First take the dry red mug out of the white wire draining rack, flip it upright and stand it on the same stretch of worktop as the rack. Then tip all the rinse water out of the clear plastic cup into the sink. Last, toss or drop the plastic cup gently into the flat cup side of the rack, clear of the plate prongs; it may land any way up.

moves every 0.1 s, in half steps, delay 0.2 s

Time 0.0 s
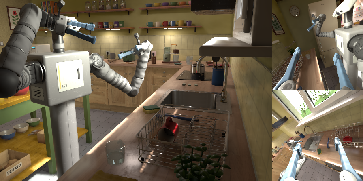C514 R452502511590529532519540410124e388540430 L485530595453508412421541546124e490605653

hold
R505504497501502502500
R511512494505504504500
R523524488510510511500
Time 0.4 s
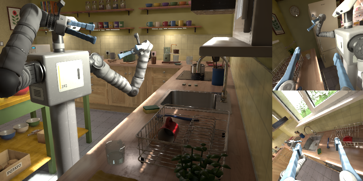C514 R452502511590529532518541410124e388540430 L485530595453508412421541546124e490605653

R534536483515514517500
R545546479520520521500
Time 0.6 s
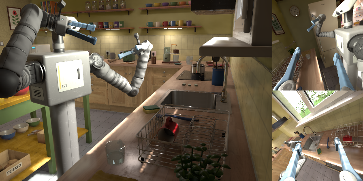C514 R454504510590531531516543411124e388541430 L485530595453508412421541546124e490605653

R552554475522522525500
R556560473523524527500
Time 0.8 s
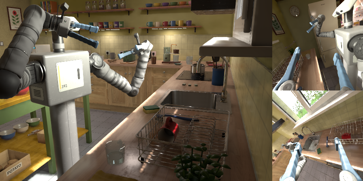C514 R458507509590535528508549413124e389542430 L485530595453508412421541546124e490605653

R557562471524526528500
R559564470525526527500
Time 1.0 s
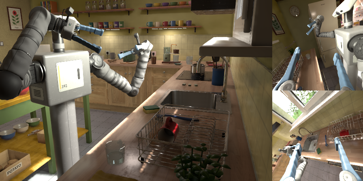C514 R464514506588542523495557418124e390543430 L485530595453508412421541546124e490605653

R559562470525526527500
R559562470525526527500
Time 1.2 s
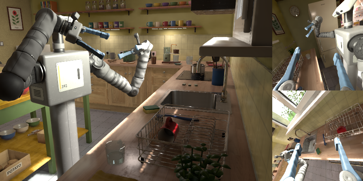C514 R468518504586546520486561422124e392544431 L485530595453508412421541546124e490605653

R558562472524528528500
R558562472524526528500
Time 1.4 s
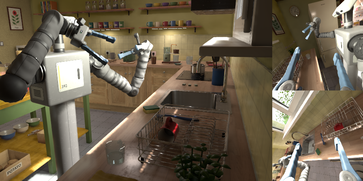C514 R475525500583553517472566430124e394545432 L485530595453508412421541546124e490605653

R558562472524526526500
R557562471524526526500
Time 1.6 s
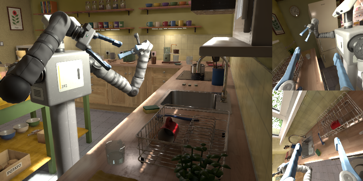C514 R479530498580558515463568436124e397546433 L485530595453508412421541546124e490605653

R558564472525526527500
R558562472524526528500e537520519
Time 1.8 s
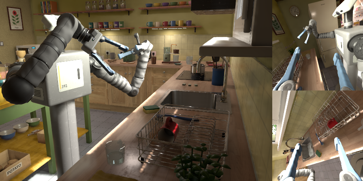C514 R484535496576563514453569445124e399548434 L485530595453508412421541546124e490605653

R558562472524526528500
R556562473525526527500
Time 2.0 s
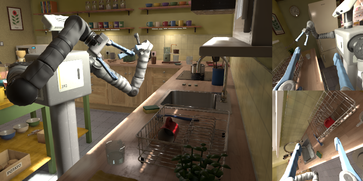C514 R489541493571569513442568455124e402550435 L485530595453508412421541546124e490605653

R558562472524526526500
R558562472524526526500
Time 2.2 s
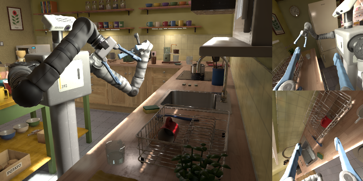C514 R496548490565575514431565468124e405552437 L485530595453508412421541546124e490605653

R556562473524526528471
R556560473525526527500
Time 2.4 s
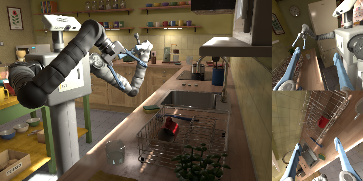C514 R501553488559579515424561478124e408553439 L485530595453508412421541546124e490605653

R556560473525526527500
R557560475524526526500
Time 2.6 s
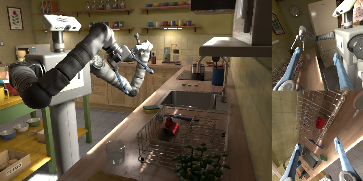C514 R506559485553583517417555489124e412554441 L485530595453508412421541546124e490605653

R559560474523526527500
R559560474523526527500
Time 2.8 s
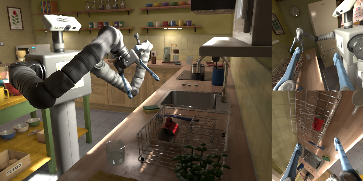C514 R510563484548585519413550498101e415555444 L485530595453508412421541546124e490605653

R556560473523526527500
R556560473524526526500
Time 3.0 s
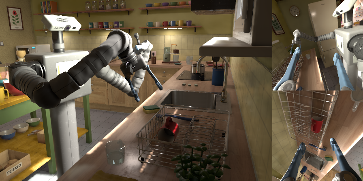C514 R515569481542588522409541508095e419555447 L485530595453508412421541546124e490605653

R557560475524526526500
R555556476524526524500
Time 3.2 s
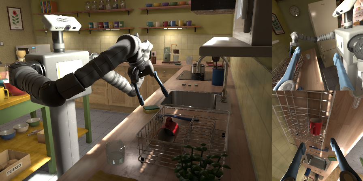C514 R520574479536590526407532518095e423555451 L485530595453508412421541546124e490605653

R552550478521524523500
R542540481516520519500
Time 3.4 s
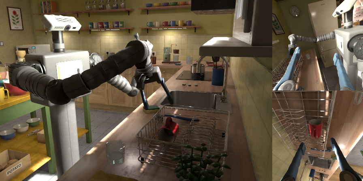C514 R526581476530590531407521530095e428554456 L485530595453508412421541546124e490605653

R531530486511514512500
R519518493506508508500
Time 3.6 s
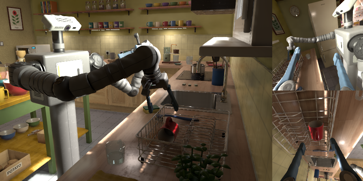C514 R529584475527590534407514535095e433551462 L485530595453508412421541546124e490605653

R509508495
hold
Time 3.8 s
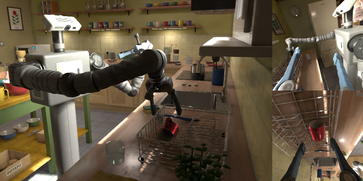C514 R531586474525590536408510538095e435549465 L485530595453508412421541546124e490605653

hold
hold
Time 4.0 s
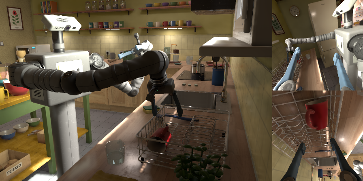C514 R531586474525590536408510538095e436548466 L485530595453508412421541546124e490605653

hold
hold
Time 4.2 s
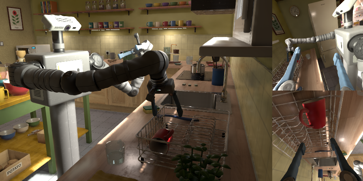C514 R531586474525590536408510538095e436549466 L485530595453508412421541546124e490605653

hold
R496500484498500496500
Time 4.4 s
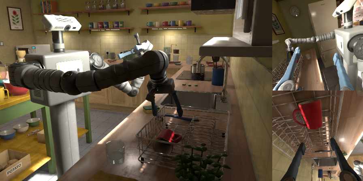C514 R531586474525590536408510538095e436549466 L485530595453508412421541546124e490605653

R492498466495500491500
R484494438493500486500
R478492419493500481500
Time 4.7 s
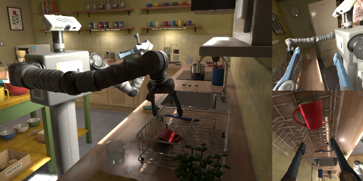C514 R531586473526590535408511538095e434550464 L485530595453508412421541546124e490605653

R476490406491500478500e446534440
R475492405491500478500
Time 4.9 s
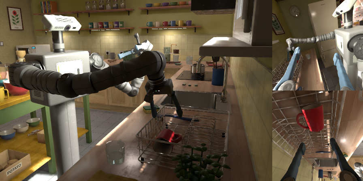C514 R529585465531589532409518538095e430552458 L485530595453508412421541546124e490605653

R479494421493500481500
R485496440495500487500
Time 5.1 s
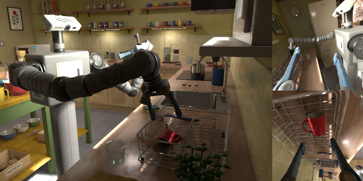C514 R527585458536588530410524537095e425555453 L485530595453508412421541546124e490605653

R492498466496500493500
R497498486498500496500
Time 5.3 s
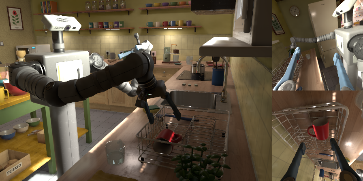C514 R525584450542586528412531537095e422557450 L485530595453508412421541546124e490605653

hold
hold
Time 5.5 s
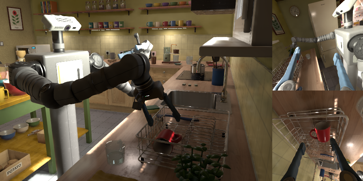C514 R525584448543586527413532537095e421557449 L485530595453508412421541546124e490605653

hold
R497510504497500504490
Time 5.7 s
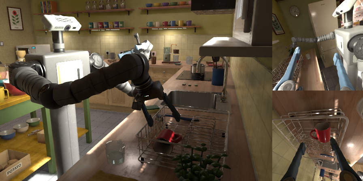C514 R525584448543586527413532537095e421557449 L485530595453508412421541546124e490605653

R496520509492502506500
R492536515488504511500
R490550519485504515500
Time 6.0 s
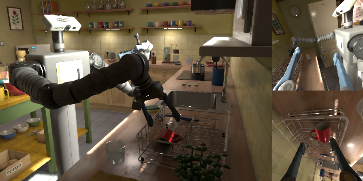C514 R525585449542587526412532536095e421558449 L485530595453508412421541546124e490605653

R493562522483504515500e505508504
R498568521485502515500
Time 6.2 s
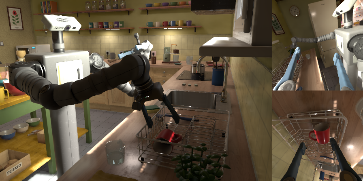C514 R524589450539590521412530536085e421559449 L485530595453508412421541546124e490605653

R502560517489502510500
R504546512495502507500
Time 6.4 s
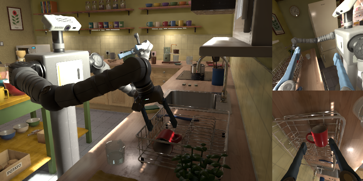C514 R523595452535592516411527536085e421560450 L485530595453508412421541546124e490605653

R503526505
R502510504498500501500
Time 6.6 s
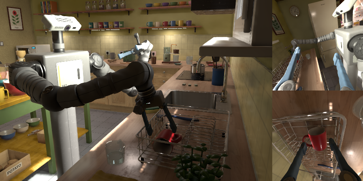C514 R524600453533594514410526535085e422561451 L485530595453508412421541546124e490605653

hold
R500500500
